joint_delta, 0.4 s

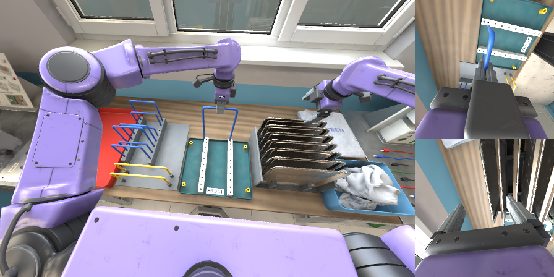R joints 149 57 27 102 -53 -72 -41, 553 -369 1114, 31 -1 -95, -95 1 -31, 94. L joints 115 10 70 78 -32 -98 1, 519 -11 1117, 0 0 -100, -100 0 0, 8. Torso joints 829. Base. Head 5 58. Camera 119 4 1531, 53 5 -85, 9 -100 0

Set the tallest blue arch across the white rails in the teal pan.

R501502499501500500499500 L481484488500474536496492 B500500500
